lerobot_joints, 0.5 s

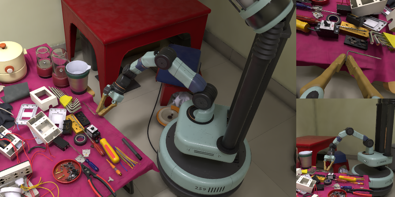R joints 15 51 89 -111 -42 -119, 490 29 309, 45 53 -72, 76 -65 0, 2. Torso joints 130. Camera 163 1020 1391, 9 -72 -69, -98 -19 8
{"j1.pos": 15.1, "j2.pos": 50.7, "j3.pos": 89.0, "j4.pos": -111.2, "j5.pos": -42.1, "j6.pos": -119.2, "grip.pos": 2, "t1.pos": 129.9}

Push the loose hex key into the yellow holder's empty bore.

{"j1.pos": 14.6, "j2.pos": 51.8, "j3.pos": 86.3, "j4.pos": -110.2, "j5.pos": -43.7, "j6.pos": -119.1, "grip.pos": 0, "t1.pos": 129.9}
